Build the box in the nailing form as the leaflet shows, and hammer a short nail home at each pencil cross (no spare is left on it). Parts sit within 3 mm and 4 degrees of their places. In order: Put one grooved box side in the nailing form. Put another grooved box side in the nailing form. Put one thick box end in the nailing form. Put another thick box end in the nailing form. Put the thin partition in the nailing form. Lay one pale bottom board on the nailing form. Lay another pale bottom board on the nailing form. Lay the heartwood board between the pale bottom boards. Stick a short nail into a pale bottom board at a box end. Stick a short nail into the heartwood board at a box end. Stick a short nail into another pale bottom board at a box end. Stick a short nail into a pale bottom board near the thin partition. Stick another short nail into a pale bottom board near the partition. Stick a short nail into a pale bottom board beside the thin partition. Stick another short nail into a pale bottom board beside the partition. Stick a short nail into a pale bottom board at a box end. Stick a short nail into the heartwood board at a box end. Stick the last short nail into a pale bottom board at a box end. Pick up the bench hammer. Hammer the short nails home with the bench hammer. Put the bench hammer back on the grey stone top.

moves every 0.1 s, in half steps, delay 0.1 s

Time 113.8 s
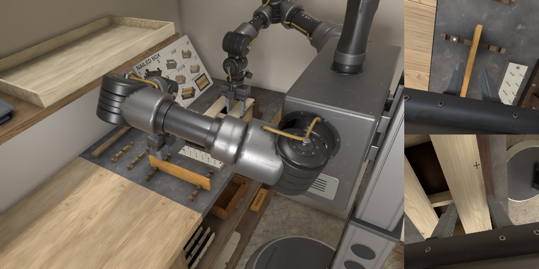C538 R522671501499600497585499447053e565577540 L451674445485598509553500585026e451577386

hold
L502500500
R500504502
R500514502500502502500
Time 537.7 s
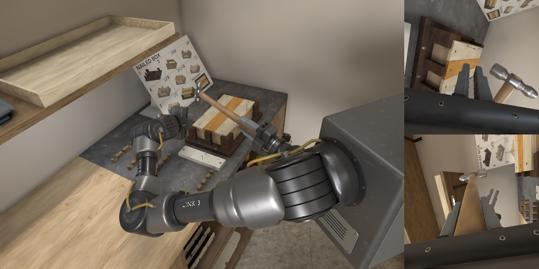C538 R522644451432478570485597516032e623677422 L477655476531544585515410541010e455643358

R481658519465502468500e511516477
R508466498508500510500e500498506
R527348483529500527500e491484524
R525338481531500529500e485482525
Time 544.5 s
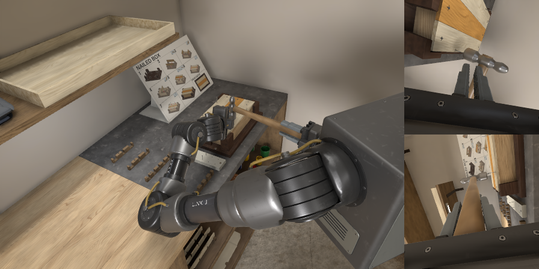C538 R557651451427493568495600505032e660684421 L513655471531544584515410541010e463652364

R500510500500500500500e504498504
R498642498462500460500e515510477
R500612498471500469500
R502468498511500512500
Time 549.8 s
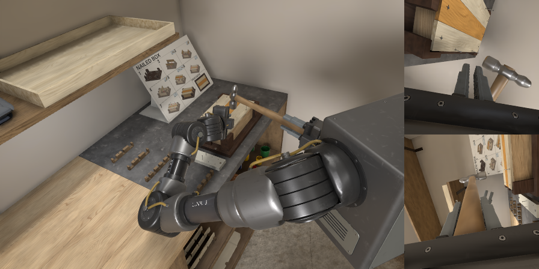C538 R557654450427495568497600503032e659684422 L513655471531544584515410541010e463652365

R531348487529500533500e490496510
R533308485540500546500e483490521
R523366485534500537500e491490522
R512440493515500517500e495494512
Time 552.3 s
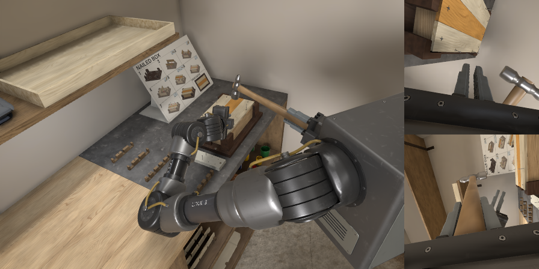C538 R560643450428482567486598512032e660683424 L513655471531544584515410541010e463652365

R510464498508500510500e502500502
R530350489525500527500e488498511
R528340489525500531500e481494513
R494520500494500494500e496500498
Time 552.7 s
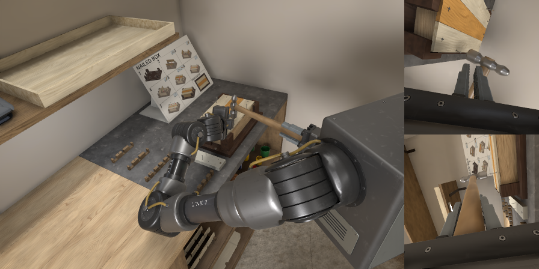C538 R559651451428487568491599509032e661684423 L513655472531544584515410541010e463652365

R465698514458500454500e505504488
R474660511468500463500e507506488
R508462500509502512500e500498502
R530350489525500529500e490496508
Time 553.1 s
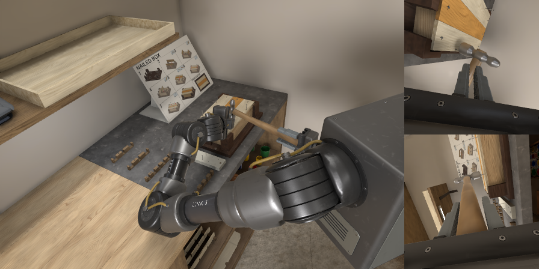C538 R556663451427498569498600501036e661684423 L513654471531544584515410541010e463652365

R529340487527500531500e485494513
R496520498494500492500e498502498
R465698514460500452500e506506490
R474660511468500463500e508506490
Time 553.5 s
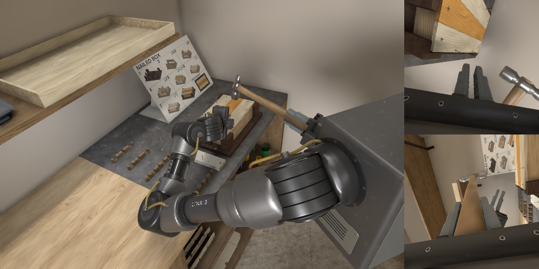C538 R559643450428481567486598512032e659683424 L513655471531544584515410541010e463652365

R508464500508500510500e502498502
R530350489523500529500e490496510
R530340489527500531500e483494513
R496522498494500492500e496500498
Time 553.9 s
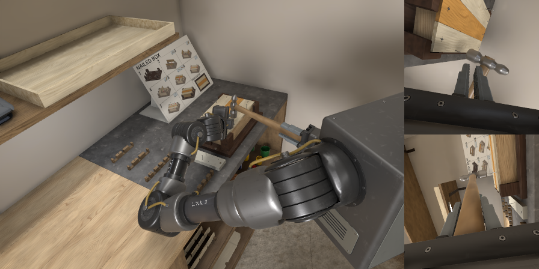C538 R558651451428487568490599509032e661683423 L513655472531544584515410541010e463652365

R465702514458500452500e505504488
R474658511468500463500e507504488
R510462500509500512500e502500502
R531350487525500529500e492498508
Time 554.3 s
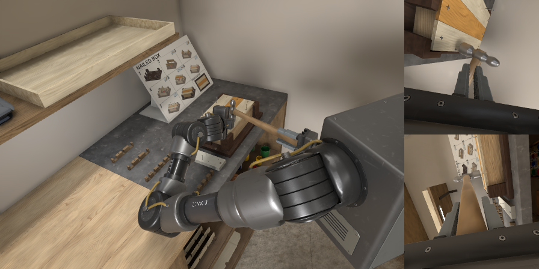C538 R555664451427498569499600501036e661683423 L513654471531544584515410541010e463652364

R535318486532500539500e481492517
R523368485527500531500e485490515
R512440493
hold
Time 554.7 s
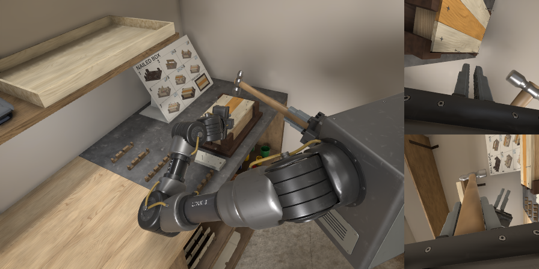C538 R561638449430475566481597517032e659683425 L513655472531544584515410541010e463652365

hold
hold
R502496498506498504500
R500520502502494498500
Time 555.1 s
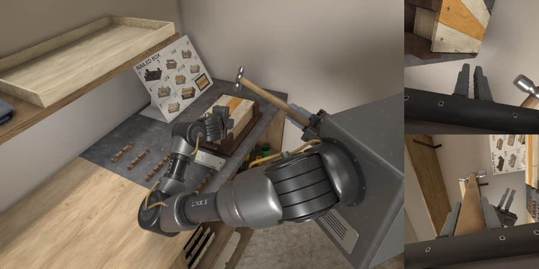C538 R561635449430473566479596518032e658683425 L513655472531544584515410541010e463652365

R477646517473494467500e534494506
R459756528449498442500e524500497
R477666513468502463500e507506488
R506464494511504512500e494506492
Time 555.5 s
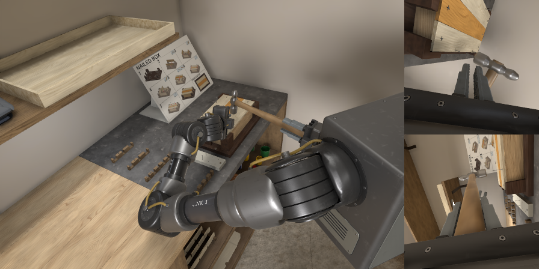C538 R557659451425499566499600501032e663682426 L513655471531544584515410541010e463652364

R525346479525502529500e480504497
R523338481527502531500e472502501
R494518500494502492500e490504492
R467696517458502454500e504504490
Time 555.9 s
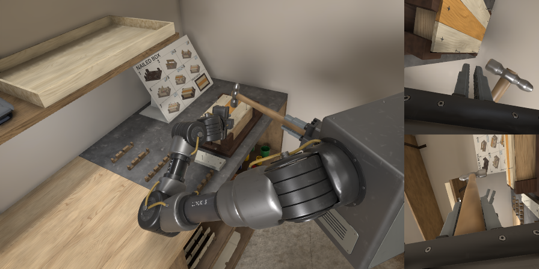C538 R559643449427479566485598514032e661682426 L513655472531544584515410541010e463652365

R479656513468500465500e510504492
R510462498509500512500e502500502
R529350487525500527500e490498506
R527340487527502531500e482494511
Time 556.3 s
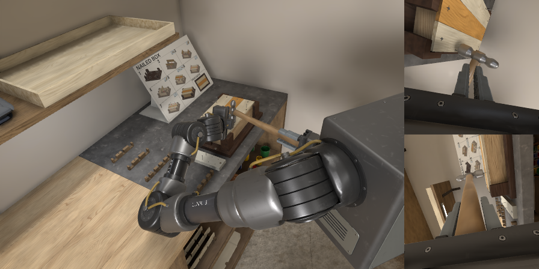C538 R557660450426493567495600505032e662683425 L513655471531544584515410541010e463652365

R494518500494500494500e496498500
R467698515458500454500e508504494
R479656515468500465500
R510466500510500510500
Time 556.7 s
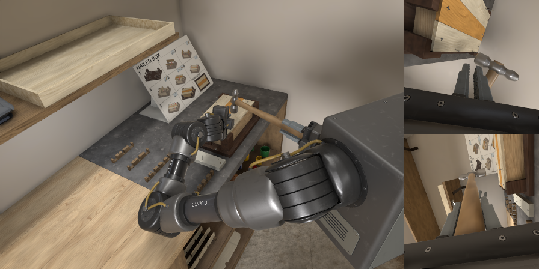C538 R556659450426498567499600501032e661683425 L513655471531544584515410541010e463652364

R529350485527500529500e492498506
R527342485527500531500e483494513
R496520502494500494500e496498502
R467698517458500454500e508502494
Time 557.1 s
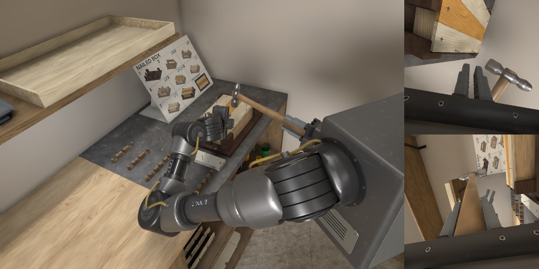C538 R560644449428480566485598514032e660682426 L513655472531544584515410541010e463652365

R479656515468502465500e510504492
R508464500508502510500
R529350485527500529500
R527342485529500531500e485496513
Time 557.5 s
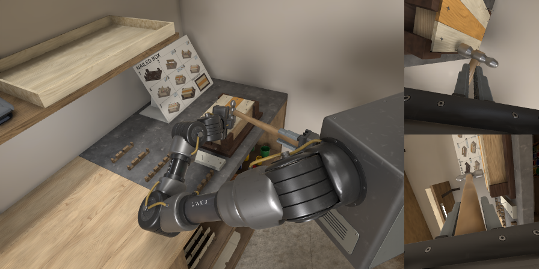C538 R557660451426494567496600504032e662682425 L513655472531544584515410541010e463652364

R496520500496500494500e498498504
R469698517458500454500e506502496
R479656515468500465500e510504492
R510462500509500512500e502498502
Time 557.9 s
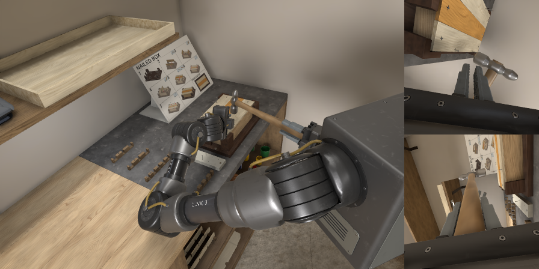C538 R558652450427489567492599508032e661683425 L513654471531544584515410541010e463652365

R527350487525500527500e490496506
R527340487527502531500e482494511
R496520500494500494500e496500500
R469700515458500454500e508504494
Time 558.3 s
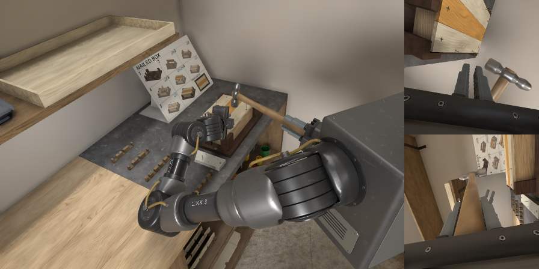C538 R559644449428480566485598514032e660682426 L513655472531544584515410541010e463652365

R479658515468500463500
R508464500508500510500
R529350487525500527500e490498506
R531316483534500537500e481492517
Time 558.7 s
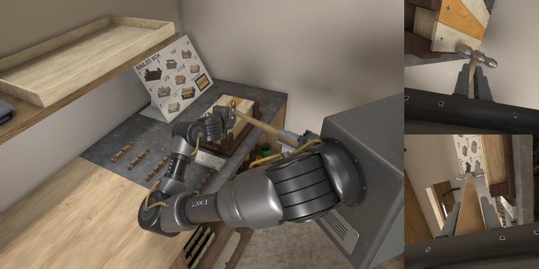C538 R557661451426494567496600505032e662682425 L513655472531544584515410541010e463652365

R523370485527500529500e485492517
R512440491e492494508
hold
hold
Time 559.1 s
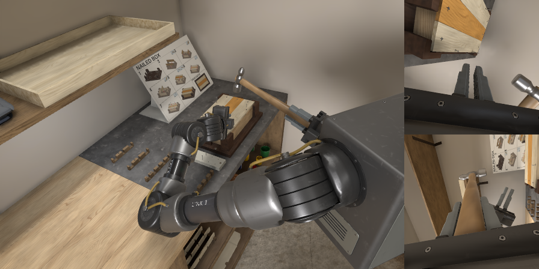C538 R561636448429472565480596519032e659682427 L513655471531544584515410541010e463652365

R500496500
R500494498
R498494498506498506500
R482576507487498487500
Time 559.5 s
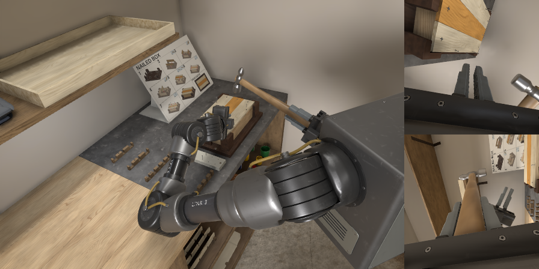C538 R561636448429473565480596519032e659681427 L513655471531544584515410541010e463652365

R459722522456498452500e520504491
R465730522454502448500e513506487
R494560504492504490500e502502494
R519402487519502519500e490504494
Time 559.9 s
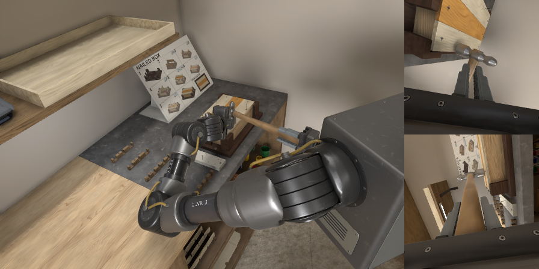C538 R555663451425497567498600501033e661682426 L513655471531544584515410541010e463652365

R529322479532502535500e476502501
R512412489515502515500e482502499
R476632511469500467500e498504490
R469704519456500454500e510504490
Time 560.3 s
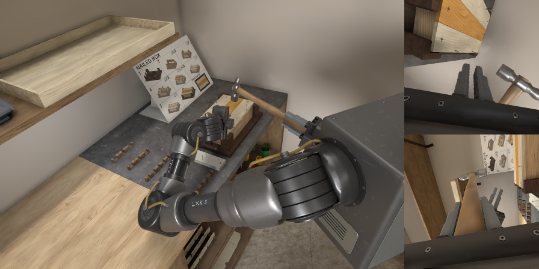C538 R559642448428478566484597515032e659682426 L513655472531544584515410541010e463652365

R494564508489502488500e508500498
R522402489521500519500e498498504
R531320481534500535500e484496511
R514412491515500517500e488498507
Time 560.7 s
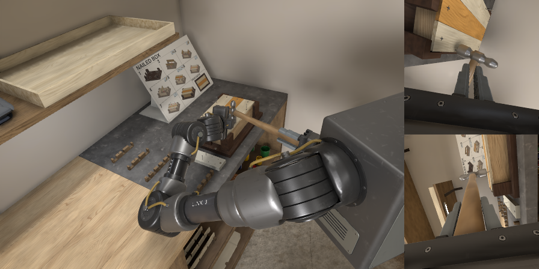C538 R557658450427491568494600507032e661683425 L513655472531544584515410541010e463652364

R479630513471500469500e504500496
R469704519458500454500e514504491
R496560508489500488500e508500498
R522400491521500519500e498498504
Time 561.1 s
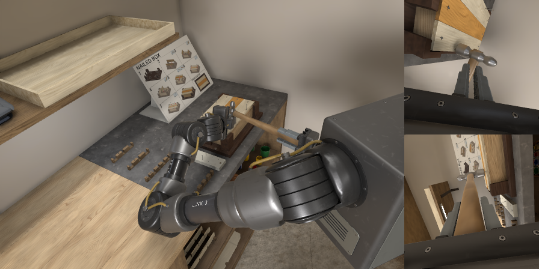C538 R555663450427498568498600501034e660683425 L513654471531544584515410541010e463652365

R531320483534500535500e483494513
R514412491515500517500e488496507
R478628511471500469500e504502496
R469704519456500454500e512504489
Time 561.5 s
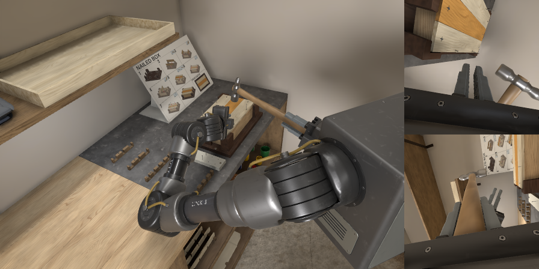C538 R559643448429477566483597515032e659682426 L513655472531544584515410541010e463652365

R494566508487502487500e508502496
R522400491519500519500e498498504
R529322483533500533500e485494513
R514410491515500517500e490496508
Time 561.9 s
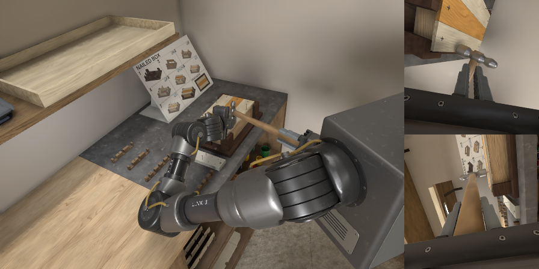C538 R557658450427491568494600506032e661683425 L513655472531544584515410541010e463652364

R476630511471500469500e504502496
R471702519458500456500e514504491
R496560508492500490500e510500498
R522402491521500519500e504504494
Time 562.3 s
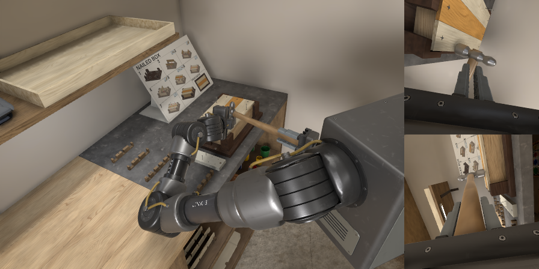C538 R555663450427498568498600501034e660682425 L513655471531544584515410541010e463652364

R531320483532500535500e489508488
R514410491515500517500e495508484
R478630511471500469500e507506484
R469706521458500454500e514504489
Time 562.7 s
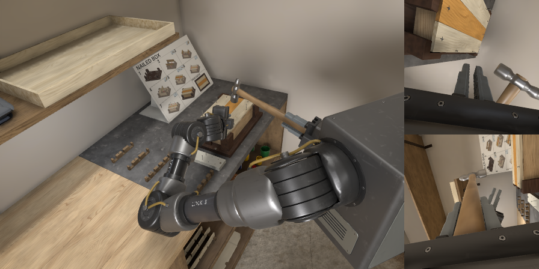C538 R559643448428478566484598514032e660684424 L513655472531544584515410541010e463652365

R496560508492502490500e508500498
R522400491523500521500e500498504
R531318481534500537500e484494511
R527328483534500537500e481492517
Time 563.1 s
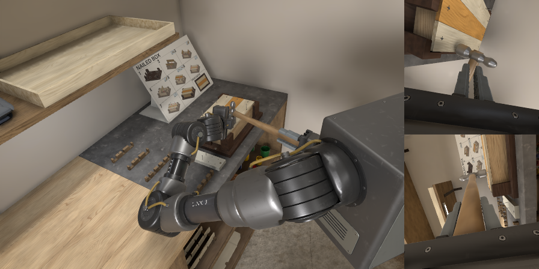C538 R557658450427491568494600506032e662684422 L513655472531544584515410541010e463652365

R517406487e488494511
R508470496508500508500e498498504
Re500498502
hold
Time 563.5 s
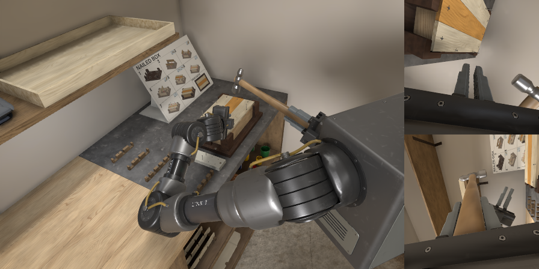C538 R560636448429472565480596519032e659683424 L513655471531544584515410541010e463652365

R500496498
R500498498504502506500
R494522500498504500500
R471648515471504469500e505510476
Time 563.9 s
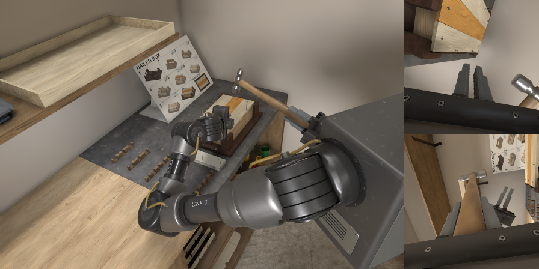C538 R560637448430472565479596519032e659683424 L513655471531544584515410541010e463652365

R455756524447502442500e511508481
R477662515468500465500
R510460498513500513500
R529348485527500527500e490498508
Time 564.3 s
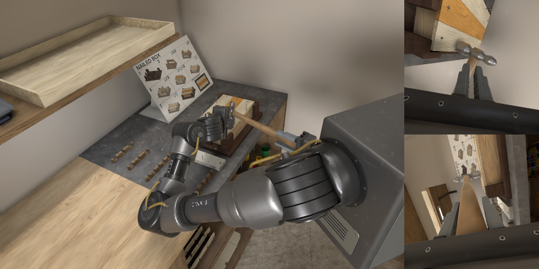C538 R555666450428497570498600502037e660685421 L513655471531544584515410541010e463652364

R529338483529500529500e483496513
R496518500492500492500e496500500
R467696517456500456500e506504492
R477654515466500465500e508504492
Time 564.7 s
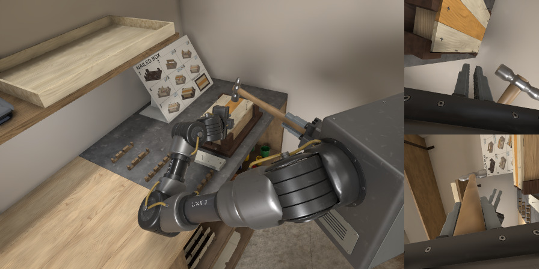C538 R558646448429481568486598513032e659684422 L513655471531544584515410541010e463652365

R508460498511500512500e502498502
R529346485527500527500e492496506
R529340483529500531500e484494511
R498516500494500494500e496500500
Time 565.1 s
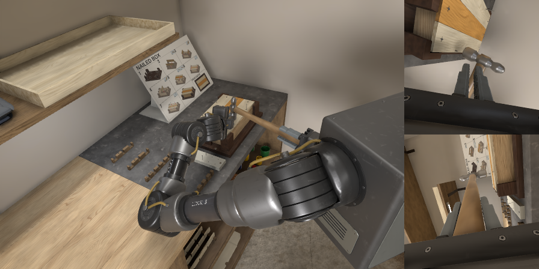C538 R557654449429486569490599510032e660684421 L513655472531544584515410541010e463652365

R467698517456500454500e504504492
R477656515466500465500e508504490
R508462498511500512500e502500502
R529348485527500529500e492496508
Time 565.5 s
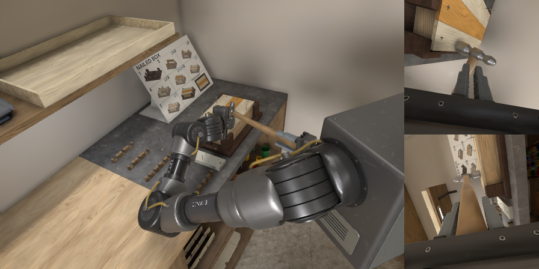C538 R555666450428498569498600502037e660685421 L513655471531544584515410541010e463652365

R529340485529500531500e485494513
R496516500494500494500e496498500
R467698517458500454500e506504492
R477656515466500465500
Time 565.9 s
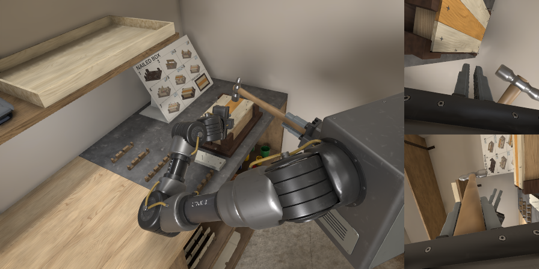C538 R558646448429480568486598513032e659684422 L513655471531544584515410541010e463652365

R508464500508500510500
R529350485525500527500e490498508
R529338485529502531500e483494515
R496516500494500494500e496500502
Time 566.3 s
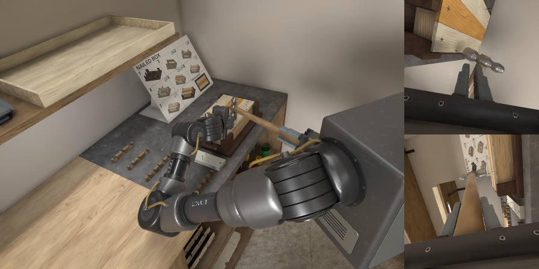C538 R557654449429487569490599509032e660684421 L513655472531544584515410541010e463652365

R465698518456500454500e506504490
R477656515468500465500e510504490
R510460498511500512500e502498502
R531348485527500527500e492496510
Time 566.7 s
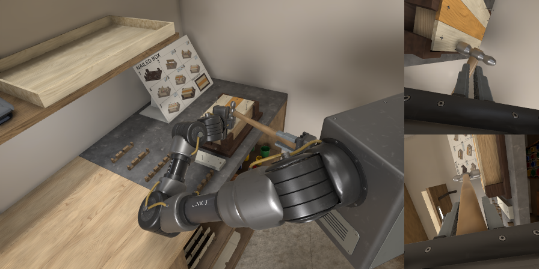C538 R554666450428497570498600502036e660684421 L513654471531544584515410541010e463652364

R529340485529500531500
R494518502494500494500e496500500
R467696517456500456500e506504490
R477656513466500465500e508506490
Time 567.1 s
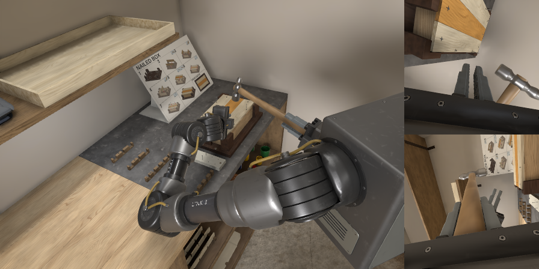C538 R558646448429480568486598514032e658684422 L513655471531544584515410541010e463652365

R510460498510500510500e502498502
R529348485527500527500e492496510
R533314483534500537500e483492517
R523364485527500531500e485492517
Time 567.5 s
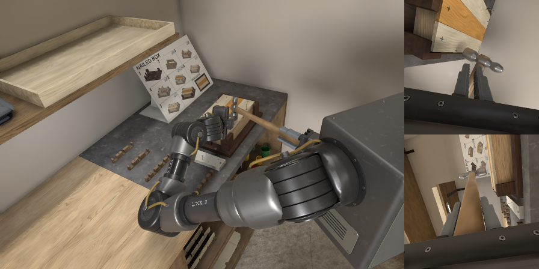C538 R557654449429487569491599509032e660684422 L513655472531544584515410541010e463652365

R512440491
hold
hold
hold
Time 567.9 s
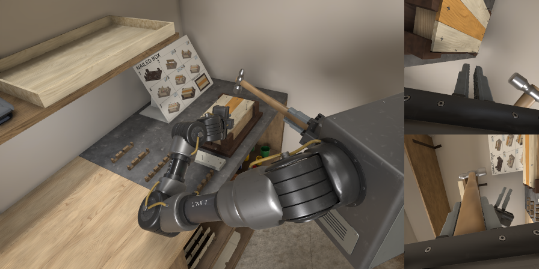C538 R560638447431473567480596518032e657684423 L513655472531544584515410541010e463652365

R500494496508498504500
R494518500504494496500
R473644517473494467500e526496505
R459754530447498444500e522502495
